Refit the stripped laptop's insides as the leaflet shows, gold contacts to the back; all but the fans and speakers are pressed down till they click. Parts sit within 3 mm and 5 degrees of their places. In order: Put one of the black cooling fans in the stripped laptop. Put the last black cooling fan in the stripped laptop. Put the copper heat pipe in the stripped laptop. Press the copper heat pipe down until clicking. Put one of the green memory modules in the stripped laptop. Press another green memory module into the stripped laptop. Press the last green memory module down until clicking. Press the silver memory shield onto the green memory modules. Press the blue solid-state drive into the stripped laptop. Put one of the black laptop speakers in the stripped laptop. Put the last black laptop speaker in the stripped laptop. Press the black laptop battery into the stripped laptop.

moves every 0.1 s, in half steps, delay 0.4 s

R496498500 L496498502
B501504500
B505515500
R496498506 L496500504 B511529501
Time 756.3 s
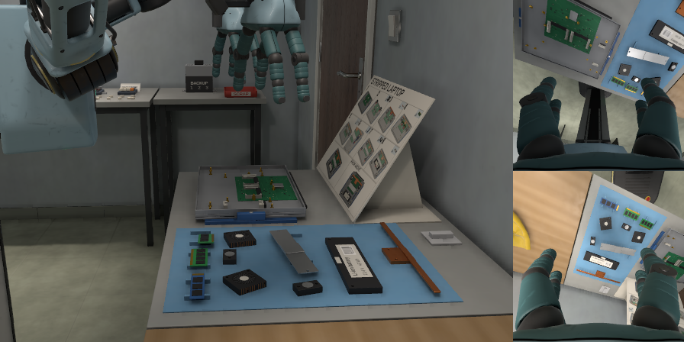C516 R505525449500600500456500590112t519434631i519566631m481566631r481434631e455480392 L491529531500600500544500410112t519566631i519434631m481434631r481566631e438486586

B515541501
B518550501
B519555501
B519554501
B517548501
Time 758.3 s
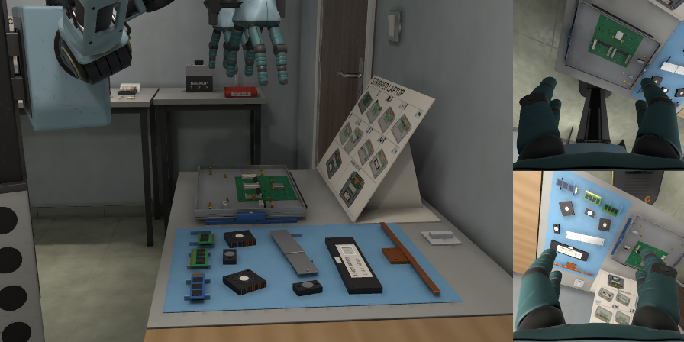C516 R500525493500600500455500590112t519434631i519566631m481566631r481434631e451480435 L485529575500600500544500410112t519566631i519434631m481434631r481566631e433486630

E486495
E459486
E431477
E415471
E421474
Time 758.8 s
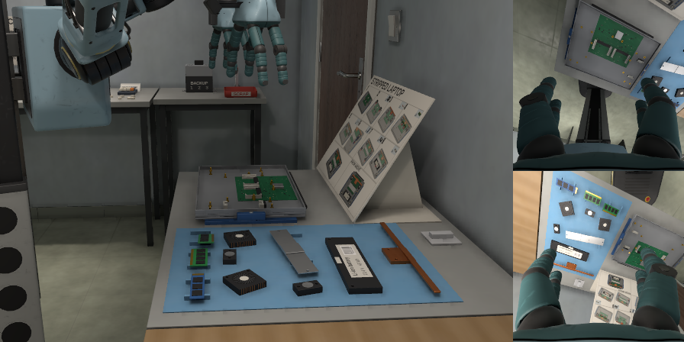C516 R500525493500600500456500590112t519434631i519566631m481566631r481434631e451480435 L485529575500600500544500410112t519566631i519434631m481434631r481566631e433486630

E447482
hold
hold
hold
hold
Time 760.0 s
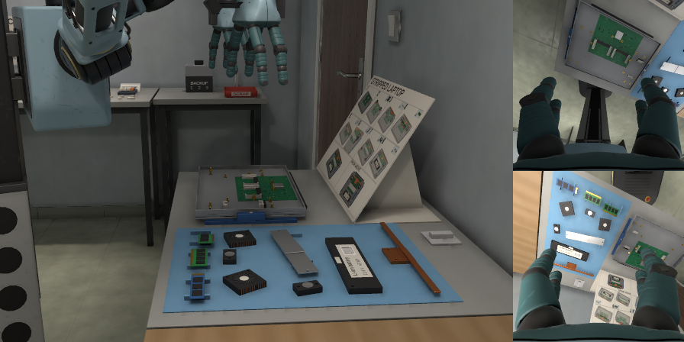C516 R500525493500600500456500590112t519434631i519566631m481566631r481434631e451480435 L485529575500600500544501410112t519566631i519434631m481434631r481566631e433486630

R479640513499414498500t500511500i500489500m500489500r500511500 L319498601
R479642513500414500500t500510500i500490500m500490500r500510500 L306500608e326530604
R481642512500414500500t500504500i500494500m500494500r500506500 L306500608
R482644509499414498500t500519498i500472496m500472496r500528496 L322502598
R484638509501416497500t500503500i500496500m500496500r500504500 L346502583
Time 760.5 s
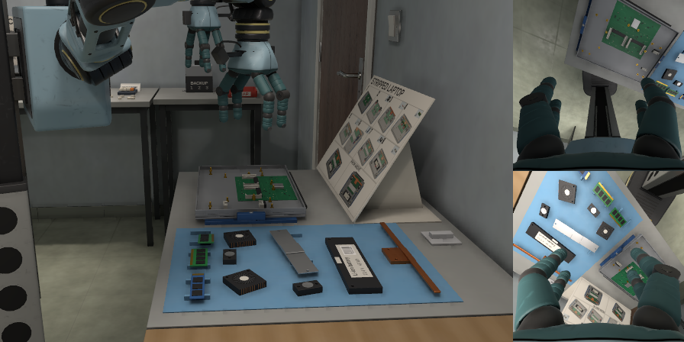C516 R498547494500600500421500561083t519451631i519550632m481550632r481450632e455490431 L466529586501600500544500410112t519566631i519434631m481434631r481566631e419486646

R486620508501428497500t500498500i500502500m500502500r500498500 L394500558
R490594506499444498500 L444498531
R493556503499466498500i500505500m500505500r500495500 L480498510
R497526499
R499506498
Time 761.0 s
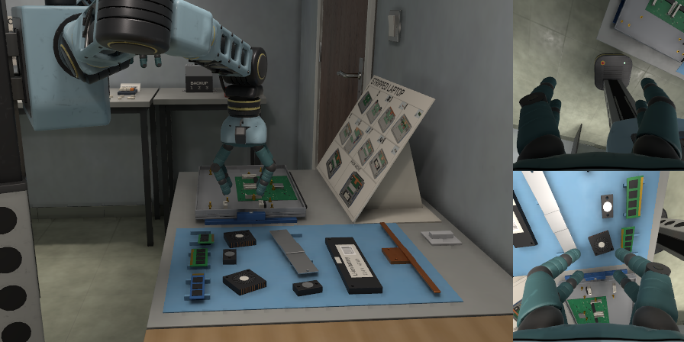C516 R495580497499600500400499498044t519469631i519529631m481529631r481471631e463501432 L426529609502600500544499410112t519566631i519434631m481434631r481566631e377498664

hold
hold
hold
hold
hold
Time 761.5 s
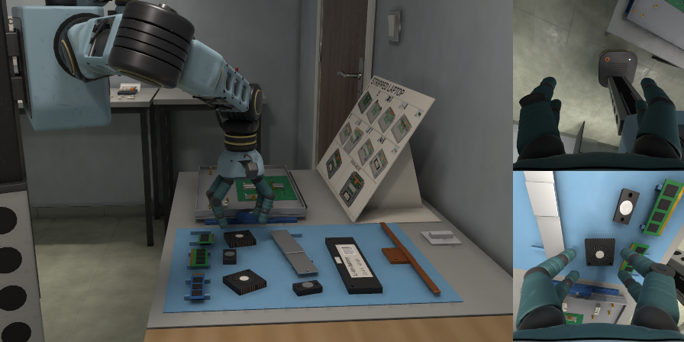C516 R493593498500600500404500472060t519462631i519538631m481538631r481462631e466509432 L419529613500600500544500410112t519566631i519434631m481434631r481566631e369501664

hold
hold
hold
hold
R497498499
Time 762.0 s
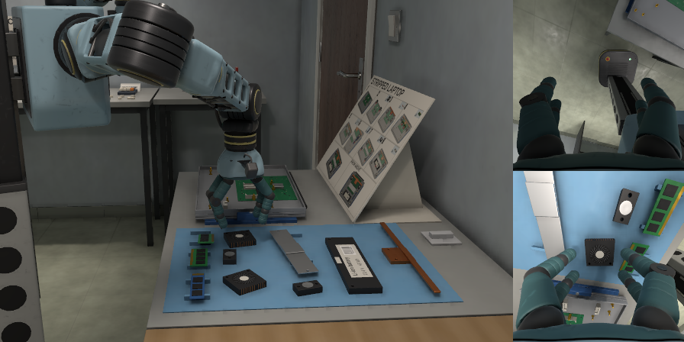C516 R493593498500600500404500472060t519462631i519538631m481538631r481462631e466509432 L419529613500600500544500410112t519566631i519434631m481434631r481566631e369501664

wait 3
R497520499
R497540499
R497552499500502500500
R500548500
R500532500
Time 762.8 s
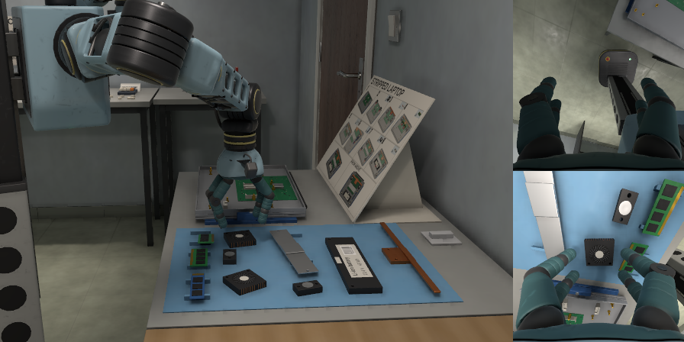C516 R493592498500600500404500472060t519462631i519538631m481538631r481462631e466509432 L419529613500600500544500410112t519566631i519434631m481434631r481566631e369501664

hold
hold
Rr500499500
Ri500501500m500501500
R497500499t500505500i500495500m500495500r500505500
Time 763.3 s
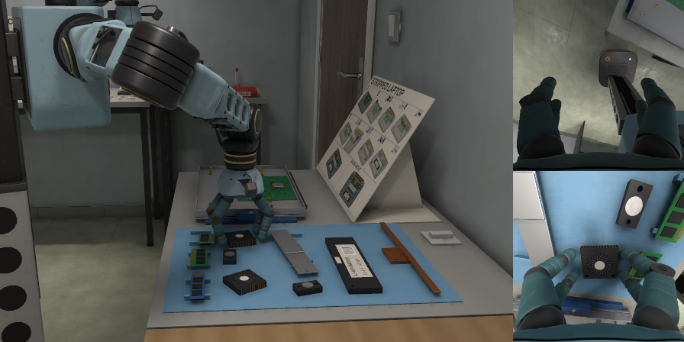C516 R493602498500600500404500473060t519462631i519538631m481538631r481462631e468516433 L419529613500600500544500410112t519566631i519434631m481434631r481566631e369501664

hold
Rt500505500
Rt500505500i500495500m500495500r500505500
Rt500505500i500495500m500495500r500505500
Rt500505500i500495500m500495500r500505500
Rt500500499i500499500m500495500r500505500
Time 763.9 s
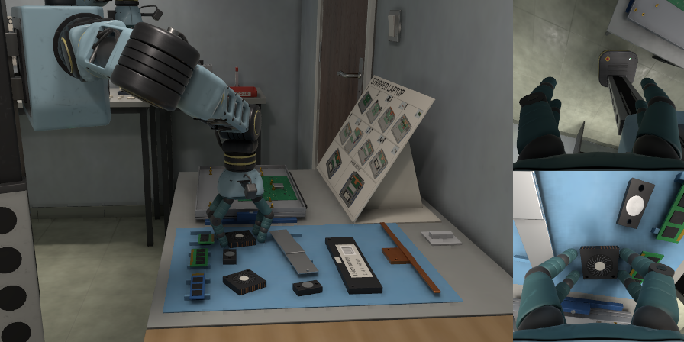C516 R493602498500600500404500473055t519465631i519536631m481536631r481464631e468516433 L419529613500600500544500410112t519566631i519434631m481434631r481566631e369501664

Rt500503499i500496499m500497499r500503499
Rt500508499i500488498m500489498r500511498
Rt500513498i500481496m500481496r500519496
Rt500514497i500478495m500479495r500521495
R498494501m500479495
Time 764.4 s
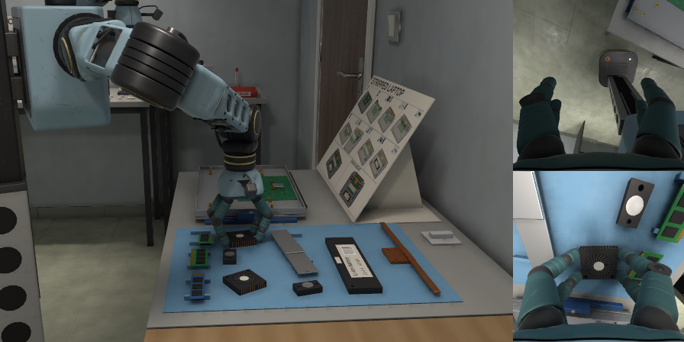C516 R493602498500600500404500473050t519467631i519533631m481534631r481468631e468516433 L419529613500600500544500410112t519566631i519434631m481434631r481566631e369501664

R497486499
R499472498
R497462499
R498470501
hold
hold
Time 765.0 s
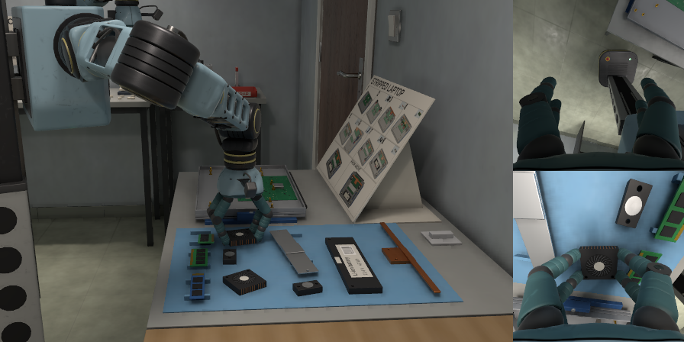C516 R493601498500600500404500473046t519470631i519532631m481532631r481470631e467516433 L419529613500600500544500410112t519566631i519434631m481434631r481566631e369501664

hold
R503474507500492500500
R510452520500480500500
R523450547500452500500
R538466573500428500500
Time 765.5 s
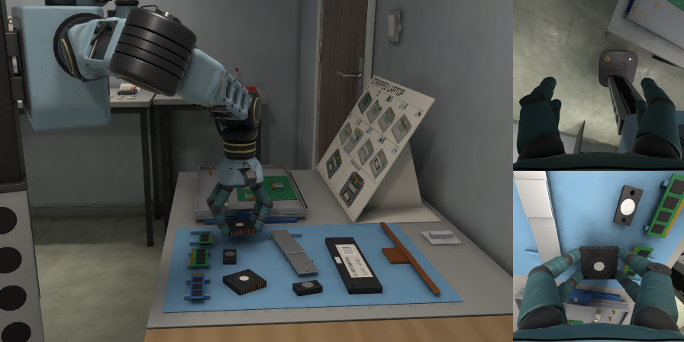C516 R493596498500600500404500473046t519470631i519532631m481532631r481470631e467512432 L419529613500600500544500410112t519566631i519434631m481434631r481566631e369501664

R547482591500410500500
R552492598500404500500
R551498600500402500500
R549500601501402497500
R546502598501404497500
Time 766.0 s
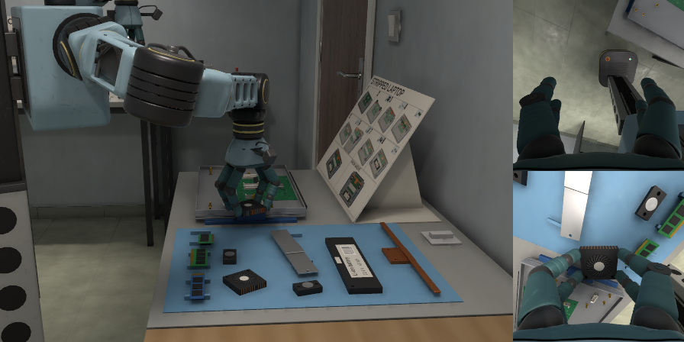C516 R498588507500600500417500444046t519470631i519532631m481532631r481470631e470523435 L419529613500600500544500410112t519566631i519434631m481434631r481566631e369501664

R546506592501410497500
R535518570501430497500
R523526547501454497500
R511522522501476497500
hold
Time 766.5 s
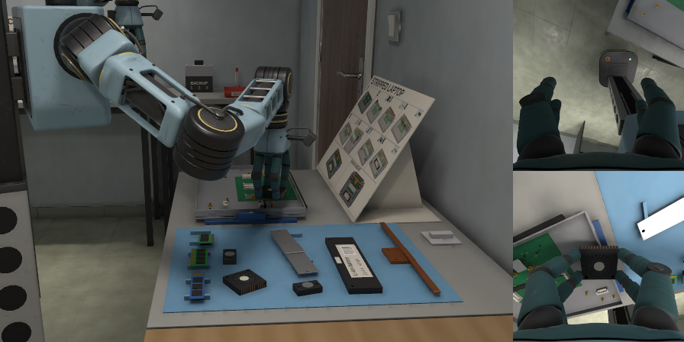C516 R510588529499600500479500402046t519470631i519532631m481532631r481470631e482547457 L419529613500600500544500410112t519566631i519434631m481434631r481566631e369501664

hold
hold
hold
R498500501
hold
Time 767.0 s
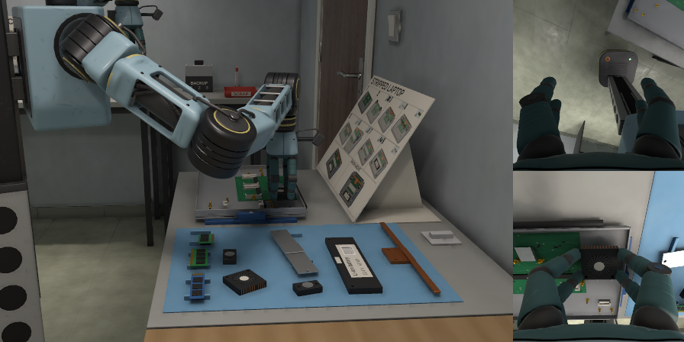C516 R514592537500600500507500400046t519470631i519532631m481532631r481470631e486549467 L419529613500600500544500410112t519566631i519434631m481434631r481566631e369501664

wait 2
R497504499
R498510501
R498514501
R498516501
R497514499
R497514497
R497512499
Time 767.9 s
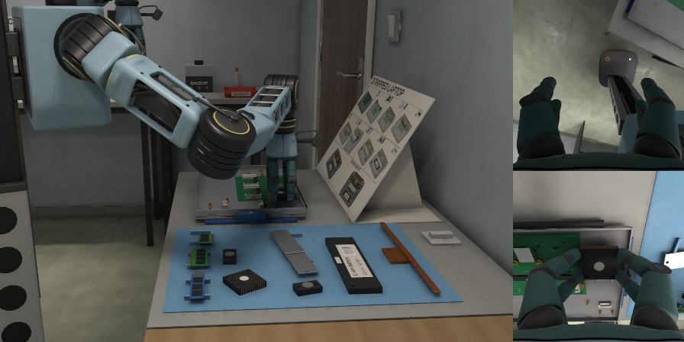C516 R514593538500600500507500400046t519470631i519532631m481532631r481470631e486549467 L419529613500600500544500410112t519566631i519434631m481434631r481566631e369501664

R500510500
R500504500
hold
hold
Rt500506499i500489498m500489498r500510498
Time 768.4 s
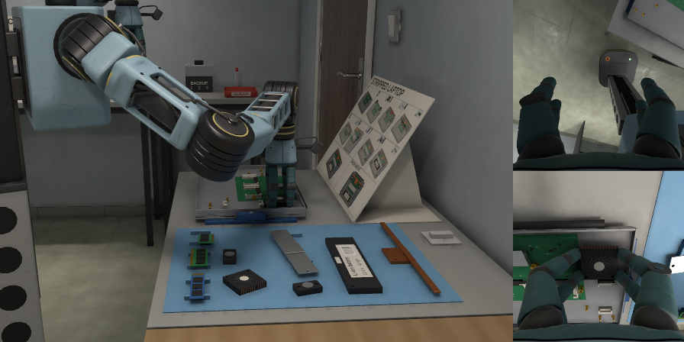C516 R514597538500600500507500400046t519470631i519532631m481532631r481470631e485550467 L419529613500600500544500410112t519566631i519434631m481434631r481566631e369501664

Rt500501500i500501500m500501500r500501500
Rt500498500i500502500m500502500r500498500
Rt500496500i500504500m500504500r500496500
Rt500493500i500506500m500506500r500492500
Rt500494500
Ri500502500m500502500r500496500
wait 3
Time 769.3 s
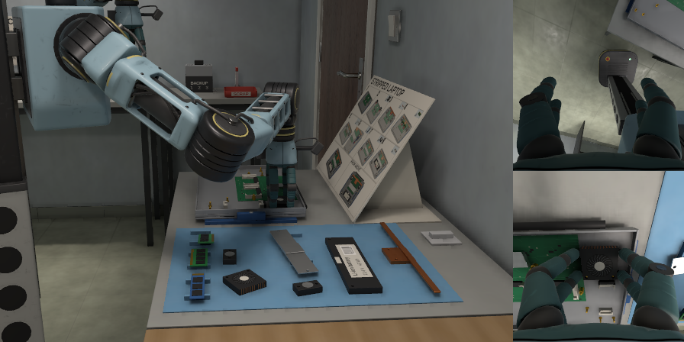C516 R514597538500600500507500400056t519465631i519537631m481537631r481466631e485551467 L419529613500600500544500410112t519566631i519434631m481434631r481566631e369501664

R499486496
R498464494
R492450469500494500500
R481452426500486500500
R473466386500480500500
R468482362500476500500
R467494354499476503500
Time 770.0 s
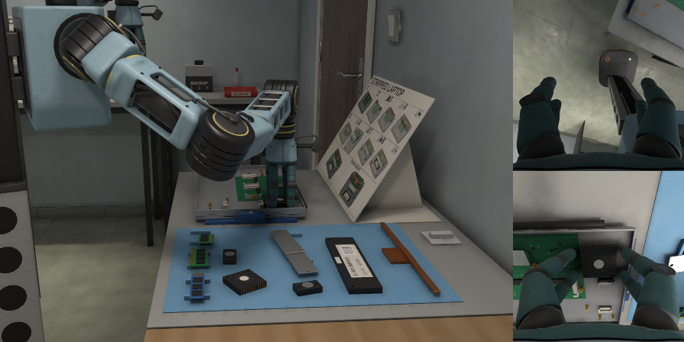C516 R514595537500600500506500400061t519462631i519538631m481539631r481462631e486550467 L419529613500600500544500410112t519566631i519434631m481434631r481566631e369501664

R466498350499474503500
R466498352499474503500
R464498353498474501500
R464498353498474501500e412316475
R466496350498474501500e410348495
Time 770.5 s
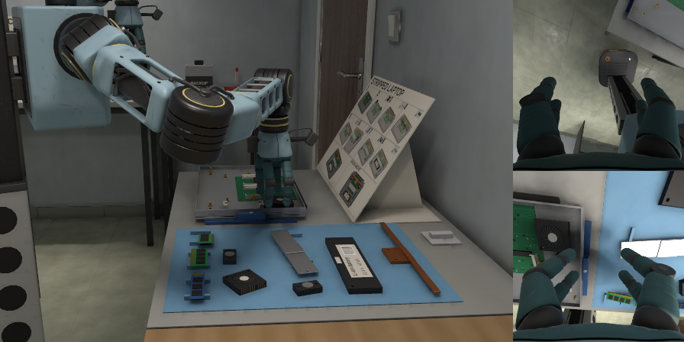C516 R509588514501600501521501402061t519461631i519538631m481539631r481462631e477535444 L419529613500600500544500410112t519566631i519434631m481434631r481566631e369501664

R466498352500474500500
R467500354500476500500
R470508372498478501500
R476522404498484501500
R485526441498490501500
